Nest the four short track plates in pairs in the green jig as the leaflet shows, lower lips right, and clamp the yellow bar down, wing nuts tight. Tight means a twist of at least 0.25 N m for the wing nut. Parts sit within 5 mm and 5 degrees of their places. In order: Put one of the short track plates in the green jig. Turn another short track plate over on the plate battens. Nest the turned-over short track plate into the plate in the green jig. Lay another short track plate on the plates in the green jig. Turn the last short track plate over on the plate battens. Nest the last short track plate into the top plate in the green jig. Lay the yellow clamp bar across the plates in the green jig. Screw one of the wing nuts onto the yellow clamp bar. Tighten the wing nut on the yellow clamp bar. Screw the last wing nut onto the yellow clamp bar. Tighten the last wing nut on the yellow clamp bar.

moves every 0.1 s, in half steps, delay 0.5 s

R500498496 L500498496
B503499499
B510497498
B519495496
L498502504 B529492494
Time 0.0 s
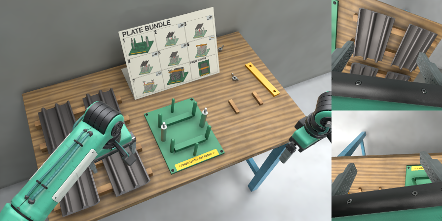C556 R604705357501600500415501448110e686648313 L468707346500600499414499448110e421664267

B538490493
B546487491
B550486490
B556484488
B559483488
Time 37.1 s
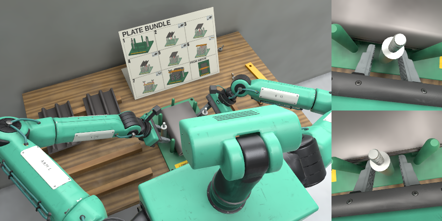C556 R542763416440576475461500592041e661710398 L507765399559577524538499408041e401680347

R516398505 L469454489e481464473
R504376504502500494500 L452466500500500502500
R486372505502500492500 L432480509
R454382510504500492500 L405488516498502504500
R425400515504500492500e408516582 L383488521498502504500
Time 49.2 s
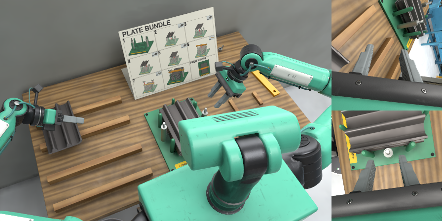C556 R550732419455587481461500592041e662696402 L431733396581555522558431457046e378679293

L450600502479480481500e516554549
L476600503485486487500
L496582500492492492500
L502558500
L504528500
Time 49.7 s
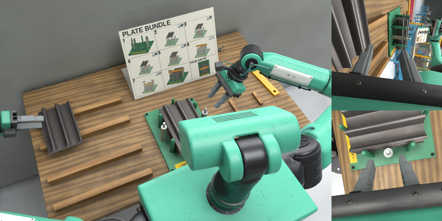C556 R550732419455587481461500592041e662696402 L397736396587538532541409495046e378685296

hold
hold
hold
L500498498
hold
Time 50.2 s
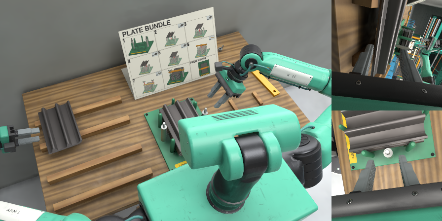C556 R549732419455587481461500592041e662696402 L387760396587531538528405513046e382698305

L510498502
L526500509
L541504516
L551510522500498500500
L551514522
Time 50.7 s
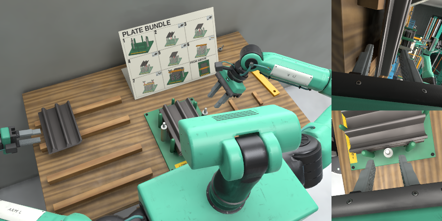C556 R550732419455587481461500592041e662696402 L387762396587531538528405513046e382699305

L545514518
L531508511e503502514
L514502503
hold
hold
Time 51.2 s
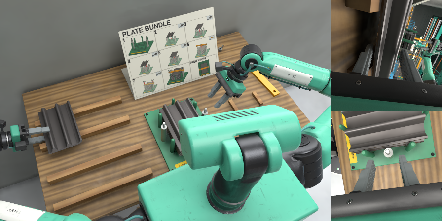C556 R550732419455587481461500592041e662696402 L396763400587531539528405513046e382699305

hold
L502484500496500508460
L504470500493500518460
L508454504491500524462
L514446505487500531500
L523444511482500539500
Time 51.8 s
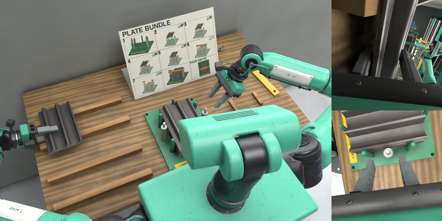C556 R550732419455587481461500592041e662696402 L401765402587531539528405513046e382699306

L529444513480502547500
L531452515478502551500e505400522
L533462515476502555500e514398541
L535466516473502559500e520410549
L539468516473502561500e525430559
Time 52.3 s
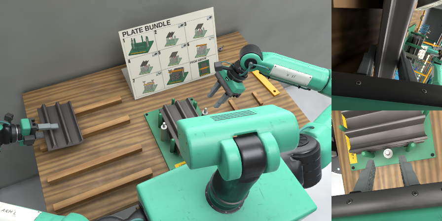C556 R549732419455587481461500592041e662696402 L402760402580547536543412520034e380689302

L541474516473502561500e531444573
L543478516473502561500e542450588
L543482516471502563500e553456602
L543488516473502559500e559472605
L541492514476502551500e563478599
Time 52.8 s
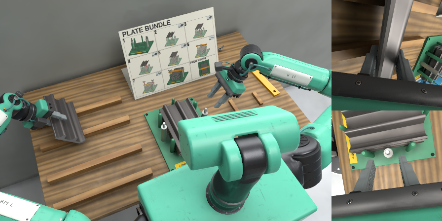C556 R549732419455587481461500592041e662696402 L410750406551583523575444535030e381666307

L539496512480502545500e566484595
L543506514482502541500e566504591
L549516516480502539500e574518595
L553530518482502537500e584526596
L555542518483502533500e580548586
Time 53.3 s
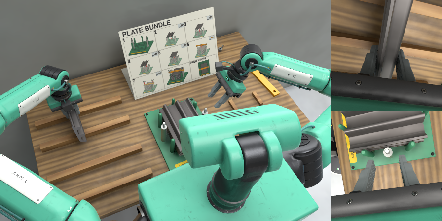C556 R550732420455587481461500592041e662696402 L419746410505600502591494542030e392654328

L547554514483500533500e576570579
L536562508483500529500e573574567
L522564503485500525500
L510556498489500521500
L504538498493498516500
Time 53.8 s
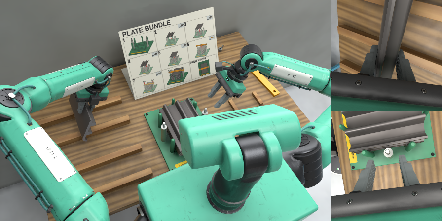C556 R550732419455587481461500592041e662696402 L430747415459590483581544538032e412653353

L502520496495498512500
L498518496498500506500
hold
L496512494
hold
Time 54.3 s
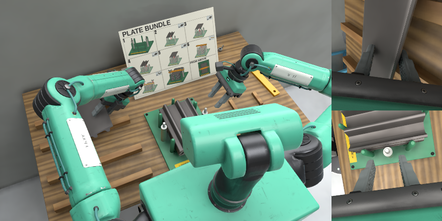C556 R550732420455587481461500592041e662696402 L439762419434569471563572528042e433669371

R494498498 L498510494504498494510
R480500501 L510498500504498494509
R460502506 L524476509504500494500
R434508511 L541458518504508490500
R411512514 L545450522503518486500
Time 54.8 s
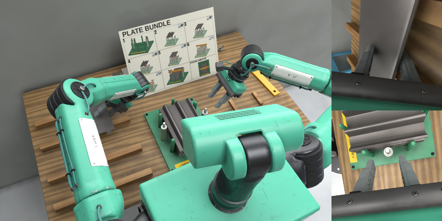C556 R550732419455587481461500592041e662696402 L440763419428562468556579525042e439673374

R391512517 L523458513503526482500
R379514517 L490470502505532478500
R373514520 L460484494507546468500
R373516520500500500500 L445490488508560460500
R375514520 L443492485510570454500
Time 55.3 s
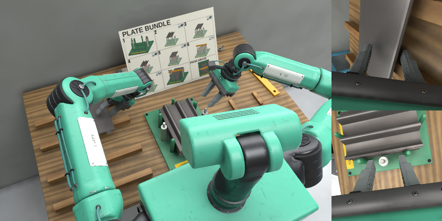C556 R544733421455587481461500592041e655701408 L443761420430564469559577526051e439670374

R377516520502498500500 L447494484510574450500
R375516522 L449494484510576448500e372504366
R377516520 L451494482510576448500
R389518517 L455492482510570452500
R401520517500500502500 L459492482510564458500
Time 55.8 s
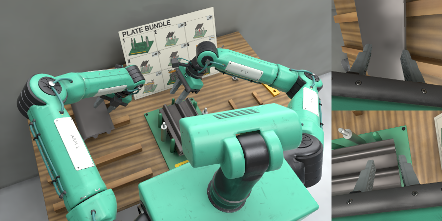C556 R514737426456587480461500592041e624712423 L443753423440579493579561506051e422658363

R413524514 L459492482508560460500e448570410
R424530507 L453492478508560460500e458598420
R432534505e433504489 L447496474508558460500e471614435
R448534500 L443504471507548468500e486602457
R468528497 L445512472505536476500e497568480
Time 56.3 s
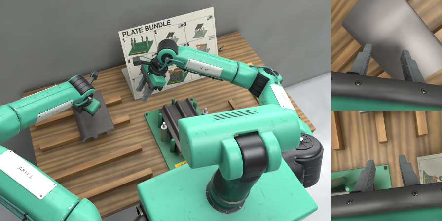C556 R479742432457588480459501591041e593715428 L429751419495596527582520446051e391660329

R488522497 L467526483503520488500e502538498
L492530496
L506522500
L504506500
L502498500500500500500
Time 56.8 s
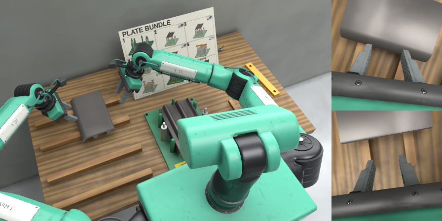C556 R460749435457588479459501591041e573715426 L417750414538589526552502415051e381682309

hold
L502500500500500500490
R496508494 L504508500
R485520487500502500500 L508520502500502500500
R477532483 L512532503
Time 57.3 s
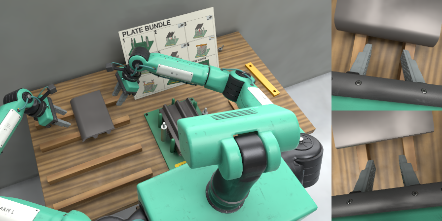C556 R457753434456588480459500591041e572717425 L411756411548585522541500409051e381687308

R473538481 L516542507
R475544483 L522544509
R479540487 L526540509498500500500
R481530489 L524528509
R484514491 L522514509
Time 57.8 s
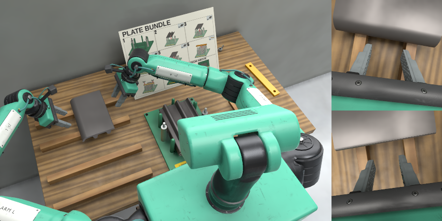C556 R455755433456588480460500591041e570718425 L411758412548585522541500409051e381689309

R488496493 L516496505
R494480494 L512478501
R494468494 L512466503
R494460494500502504500 L514458503
R494462492 L514462501
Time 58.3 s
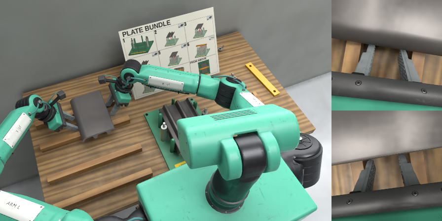C556 R449765430456588480460501591041e564722421 L416768414549585521540499408041e383694313

hold
R494480492 L514480503
R494482494 L514482505504502498500
hold
hold
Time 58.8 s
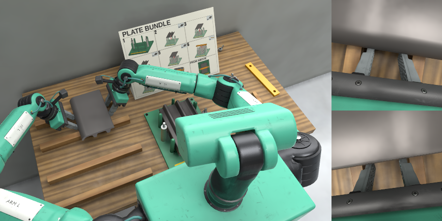C556 R447765429457588481460501592042e563720422 L417767415548586520541498409041e383693314

R496462490 L516462501
R495444488 L516442499
R499418486 L520418497e494466494
R505402482 L526404495
R519394481 L540394492
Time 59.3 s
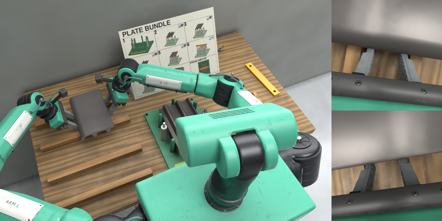C556 R447763429457588481460500592042e563720422 L417766414548586520541498409041e383692313

R535394478 L554392492
R559408475498500506500 L578406488
R577424476 L598422488
R593450478496498506500 L614446489504502496500
R603466479496498508500 L624464492e507486528
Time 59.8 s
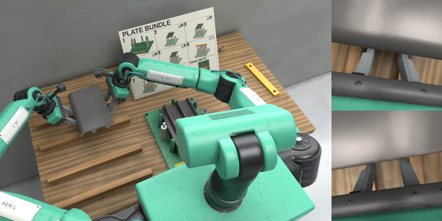C556 R448752428457588481460500592041e564716424 L418755413548586520541498409041e382686311

R607480477 L628476490e512488538
R607482477 L628480490506502496500e514492543
R607486475498498506500e605514485 L628482490e518494549
R607486477496500508500 L628482490e521492555
R607488477 L628482490504504494500e527492563
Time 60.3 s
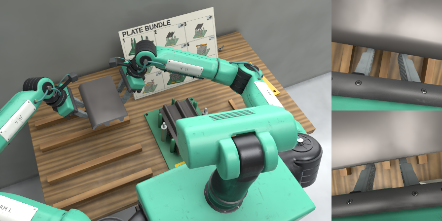C556 R463735424456588482461500592041e580711429 L433738410547586520541499409041e381679309

R607486479496498508500 L630482492
R605488477 L628482490
R605488477498498506500 L628482490
R601488475498500506500 L624482490
R597492476498500506500 L620484491506502494500
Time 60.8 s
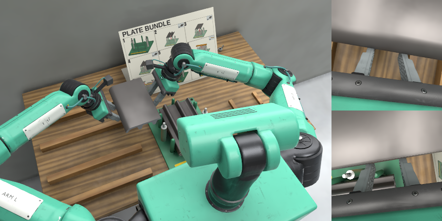C556 R495734421453586480461500592041e610713426 L465737406548585521541499409041e384676319

R579504478498498506500 L604496491e549500566
R555516481498498506500 L580510492504502494500e538508550
R525522485 L550518498e526520533
R503522488 L528518499e513520517
R491510488 L516504501
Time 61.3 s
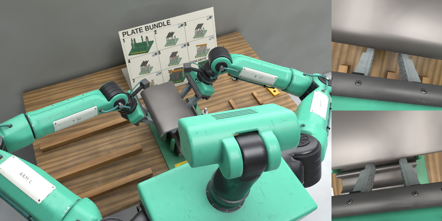C556 R522733418451585479461500592042e641709415 L492737403549585520540499408041e394673337

L514492499
hold
R489488488
hold
hold
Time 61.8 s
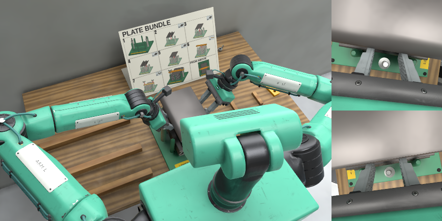C556 R540740416450584479461500592042e657704404 L510743401549584521540499408041e402675347

R485502489 L510498502
R483516489 L508512500
R483524489 L508520500
R486520491 L510516502504500496500
R490520490 L510516500
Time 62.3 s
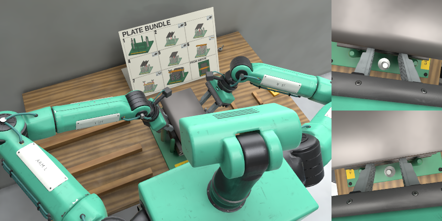C556 R540741416450584479462500592042e658704404 L510744401550584521540499408041e402676348

R492520492 L510516500
R498514494 L504508498
R506504498 L496500494
R510502502 L492500492
R512502503 L490498492
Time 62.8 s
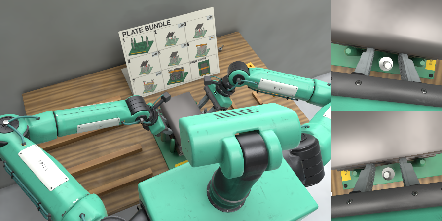C556 R540748416450584479461500592042e657707403 L509752401549584521540499408041e402680348

R508500502 L490498494
L494500496
hold
hold
hold
